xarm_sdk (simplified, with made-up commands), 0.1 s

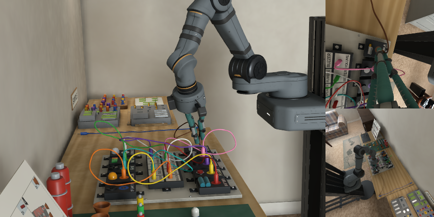R 397 95 73, -20 -36 -91, -47 -78 41, 14. Camera 596 1640 515, -5 -98 -21, -100 6 -3
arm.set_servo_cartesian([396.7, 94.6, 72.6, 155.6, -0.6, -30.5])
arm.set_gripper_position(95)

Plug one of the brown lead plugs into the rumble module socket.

arm.set_servo_cartesian([398.0, 95.4, 65.7, 155.2, -1.2, -30.4])
arm.set_gripper_position(0)
